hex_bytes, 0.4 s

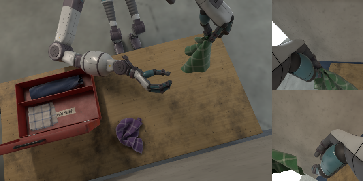R 120 947 353, 98 -15 11, 11 -6 -99, 26, tips 22 35 154, 30 81 155, 6 81 154. L 250 651 404, 17 98 -13, -78 22 59, 0, tips 21 -47 154, 30 -64 155, 5 -61 154. Base. Camera 2020, -3 96 29, 100 4 0

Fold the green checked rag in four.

800800800800800800C81800800800800800800800800800800800800800800800FFF800800800800800800800800800800800800
